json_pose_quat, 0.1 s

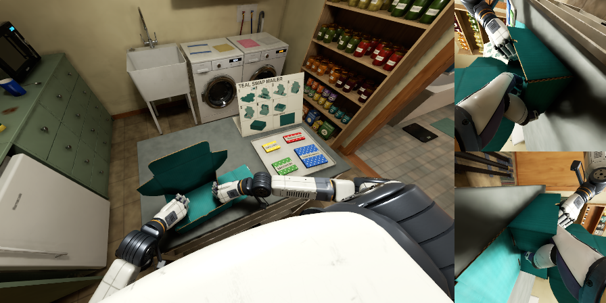R 390 -103 28, 72 19 -67, -27 96 -2, 0, tips 16 43 123, 20 56 125, 2 51 125, -12 48 121, -28 50 109. L 381 93 46, 67 11 -73, -13 99 2, 39, tips 15 -20 124, 21 -74 125, 4 -75 125, -13 -69 121, -27 -72 110. Base. Head -23 53. Camera 115 -28 683, 56 -24 -79, -39 -92 0
{"right": {"position": [0.390, -0.103, 0.028], "rotation": [0.405, -0.126, 0.904, 0.046], "gripper": 0.000, "thumb": [0.016, 0.043, 0.123], "index": [0.020, 0.056, 0.125], "middle": [0.002, 0.051, 0.125], "ring": [-0.012, 0.048, 0.121], "little": [-0.028, 0.050, 0.109]}, "left": {"position": [0.381, 0.093, 0.046], "rotation": [0.364, -0.059, 0.929, 0.034], "gripper": 0.039, "thumb": [0.015, -0.020, 0.124], "index": [0.021, -0.074, 0.125], "middle": [0.004, -0.075, 0.125], "ring": [-0.013, -0.069, 0.121], "little": [-0.027, -0.072, 0.110]}, "base": [0.000, 0.000, 0.000], "head": [-0.398, 0.921]}

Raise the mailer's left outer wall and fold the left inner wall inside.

{"right": {"position": [0.391, -0.106, 0.017], "rotation": [0.412, -0.129, 0.901, 0.049], "thumb": [0.020, 0.075, 0.104], "index": [0.020, 0.034, 0.115], "middle": [0.004, 0.041, 0.120], "ring": [-0.012, 0.044, 0.119]}, "left": {"position": [0.383, 0.092, 0.045], "rotation": [0.364, -0.060, 0.929, 0.035], "gripper": 0.037, "thumb": [0.014, -0.022, 0.124], "index": [0.021, -0.073, 0.125]}, "head": [-0.400, 0.920]}
